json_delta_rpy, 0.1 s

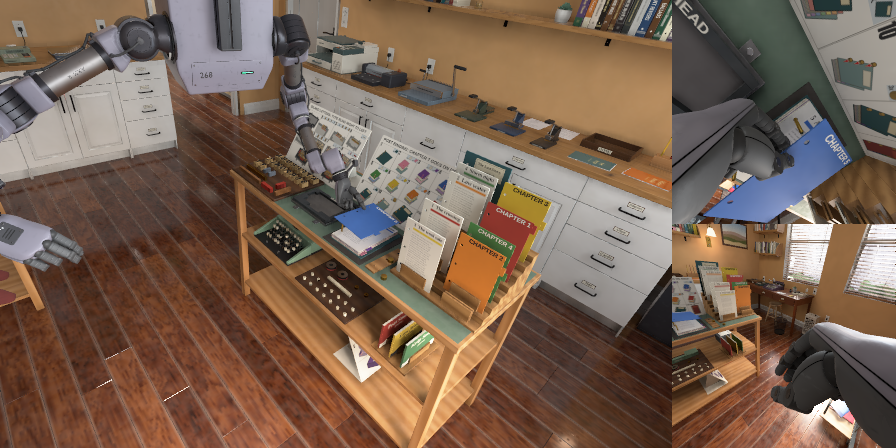R 419 -479 307, -18 49 -85, 81 56 15, 14, tips 15 33 124, 22 62 125, 5 61 126, -11 40 66, -27 38 59. L 258 429 84, 96 18 -21, 21 4 98, 0, tips 15 -43 124, 21 -53 125, 5 -52 125, -12 -43 56, -28 -40 51. Base. Camera 1236 -388 867, -67 48 -56, 53 84 8

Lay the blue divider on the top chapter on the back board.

{"left": {"position": {"x": -0.2, "y": 0.0, "z": -1.4}, "rotation": {"roll": 0.7, "pitch": 0.1, "yaw": -0.3}}}
